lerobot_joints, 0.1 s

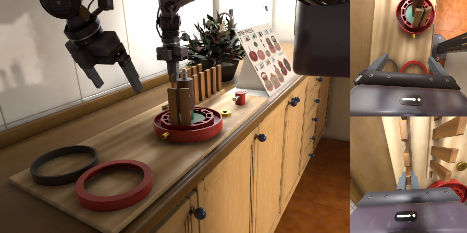R joints 106 20 -129 61 -67 29 41, 623 -223 118, 0 0 -100, -100 1 0, 11. L joints 129 59 -129 107 -57 35 -126, 477 207 217, 0 -46 -89, -100 -1 0, 110. Torso joints 819. Base. Camera 12 644 360, 55 -76 -35, -83 -56 -7
{"right_j1.pos": 106.1, "right_j2.pos": 20.4, "right_j3.pos": -129.1, "right_j4.pos": 60.8, "right_j5.pos": -67.4, "right_j6.pos": 28.9, "right_j7.pos": 41.5, "right_grip.pos": 10, "left_j1.pos": 129.3, "left_j2.pos": 59.0, "left_j3.pos": -129.2, "left_j4.pos": 107.4, "left_j5.pos": -57.4, "left_j6.pos": 35.0, "left_j7.pos": -126.3, "left_grip.pos": 100, "t1.pos": 819.0, "forward.pos": 0.0, "left.pos": 0.0, "turn_left.pos": 0.0}

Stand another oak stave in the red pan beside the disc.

{"right_j1.pos": 106.8, "right_j2.pos": 20.5, "right_j3.pos": -129.1, "right_j4.pos": 61.0, "right_j5.pos": -68.0, "right_j6.pos": 29.2, "right_j7.pos": 41.3, "right_grip.pos": 6, "left_j1.pos": 129.3, "left_j2.pos": 59.0, "left_j3.pos": -129.2, "left_j4.pos": 107.4, "left_j5.pos": -57.4, "left_j6.pos": 35.0, "left_j7.pos": -126.3, "left_grip.pos": 100, "t1.pos": 819.1, "forward.pos": 0.1, "left.pos": 0.1, "turn_left.pos": 0.0}
